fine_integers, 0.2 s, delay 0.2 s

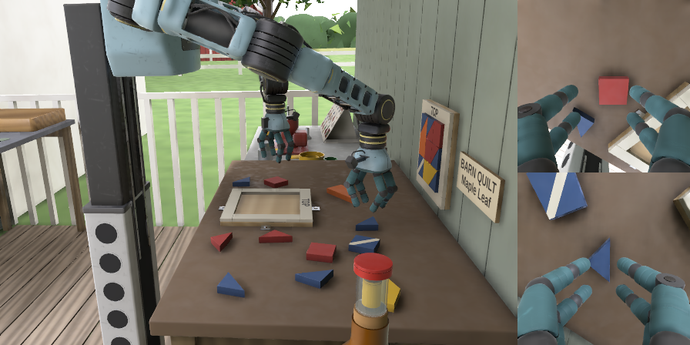R 541 -107 66, -1 0 -100, -74 67 0, 29, tips 19 -23 131, 19 23 131, -19 23 131, -19 -23 131. L 309 239 90, 0 0 -100, 64 -77 0, 58, tips 19 37 131, 19 -37 131, -19 -37 131, -19 37 131. Base. Camera 365 -1114 446, -8 95 -29, 100 7 -3
54136,-10660,6588,12673,-28685,-26,2948,1857,-2283,13130,1857,2286,13089,-1857,2286,13089,-1857,-2285,13089,30860,23906,9013,-29513,-10629,26,5764,1858,3699,13089,1857,-3685,13093,-1857,-3684,13093,-1857,3692,13090,0,0,0

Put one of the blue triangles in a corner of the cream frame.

54146,-10715,6155,12845,-28669,-12,2953,1857,-2219,13085,1857,2286,13080,-1857,2286,13080,-1857,-2286,13080,30729,23873,8592,-29483,-10774,-9,5779,1858,3722,13089,1857,-3673,13111,-1857,-3673,13111,-1857,3680,13109,-5,-7,-1
